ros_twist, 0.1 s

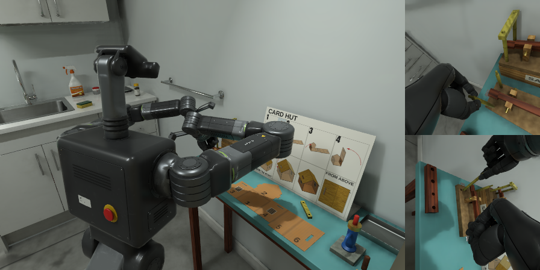R 458 -48 114, 16 -31 -94, 90 44 1, 0, tips 21 44 80, 17 48 125, 6 44 74, -10 40 66, -22 39 60. L 592 60 123, 7 -21 -98, -89 -46 3, 0, tips 15 -36 124, 16 -56 126, 6 -44 69, -10 -40 61, -21 -39 56. Base. Camera -357 -504 623, 78 47 -41, 50 -87 -5

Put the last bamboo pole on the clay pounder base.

right_twist: {linear: {x: 0.000, y: 0.000, z: 0.000}, angular: {x: 0.00, y: 0.00, z: 0.00}}
right_gripper: {position: 0.000}
right_thumb: {thumb_x: 0.000, thumb_y: 0.000, thumb_z: 0.000}
right_index: {index_x: 0.000, index_y: 0.000, index_z: 0.000}
right_middle: {middle_x: 0.000, middle_y: 0.000, middle_z: 0.000}
right_ring: {ring_x: 0.000, ring_y: 0.000, ring_z: 0.000}
right_little: {little_x: 0.000, little_y: 0.000, little_z: 0.000}
left_twist: {linear: {x: -0.003, y: 0.003, z: -0.017}, angular: {x: 0.04, y: -0.10, z: 0.02}}
left_gripper: {position: 0.000}
left_thumb: {thumb_x: 0.000, thumb_y: 0.000, thumb_z: 0.000}
left_index: {index_x: 0.000, index_y: 0.000, index_z: 0.000}
left_middle: {middle_x: 0.000, middle_y: 0.000, middle_z: 0.000}
left_ring: {ring_x: 0.000, ring_y: 0.000, ring_z: 0.000}
left_little: {little_x: 0.000, little_y: 0.000, little_z: 0.000}
cmd_vel: {linear: {x: 0.000, y: 0.000}, angular: {z: 0.00}}
